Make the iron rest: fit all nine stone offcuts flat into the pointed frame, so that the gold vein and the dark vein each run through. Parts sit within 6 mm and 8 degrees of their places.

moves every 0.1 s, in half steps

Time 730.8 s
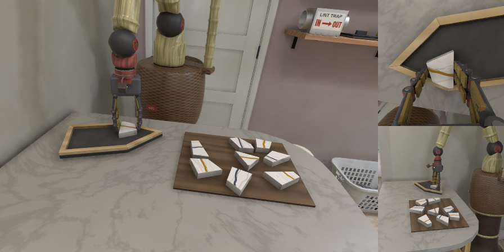C529 R454596422500600499401500483063e465433468

hold
hold
hold
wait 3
R498490502
R498482502
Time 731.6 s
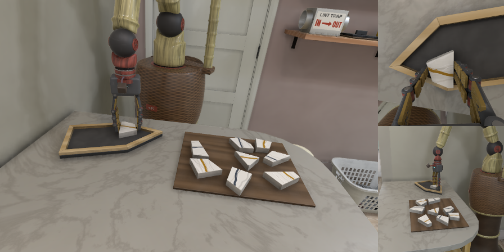C529 R454596422500600499401500483061e465432468

R500470502
R502462502500498500503
R513466496500490500500
R529474489502482500500
R557476476502472500500e533494488
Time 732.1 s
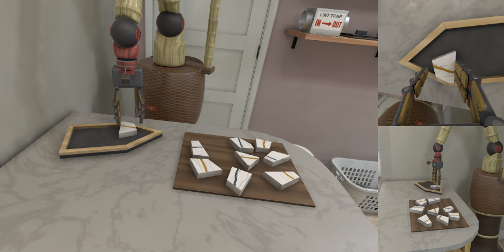C529 R457588421500600499403500477063e468428472

R581474466500466500500
R595478463500462500500
R596484465500462500500
R595484461500462498500
R595486463500464498500
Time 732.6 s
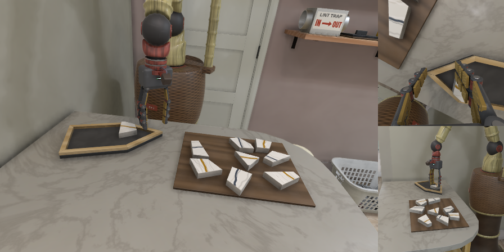C529 R482583411499600500416499445064e482428470

R595490461500464498500
R595492461499464496500
R595494463499462496500
R595494461500462498500
R595496463500464498500
